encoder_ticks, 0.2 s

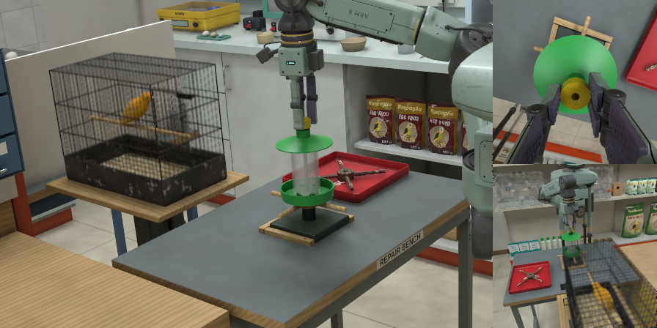R joints 58 120 -76 79 -62 107 7, 729 -110 240, 0 0 -100, 36 -93 0, 30. Torso joints 615. Base. Camera -331 1054 701, 69 -65 -33, -71 -70 -9
2713,3416,1180,2942,1347,3269,2130,30,615,0,0,2048

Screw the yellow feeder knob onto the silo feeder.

2716,3417,1176,2945,1349,3264,2469,0,616,0,0,2048
